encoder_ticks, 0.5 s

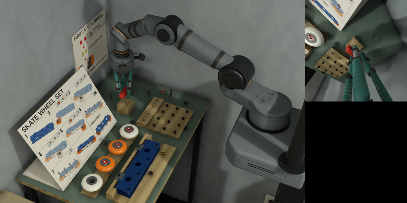R joints 21 -15 65 55 -19 71 -116, 697 -108 115, -1 0 -100, 100 1 -1, 30. Torso joints 903. Base. Camera -27 1135 1304, 32 -68 -66, -90 -43 1
2287,1879,2793,2672,1828,2851,727,30,903,0,0,2048

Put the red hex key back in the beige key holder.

2288,1878,2803,2672,1833,2838,732,54,903,0,0,2048
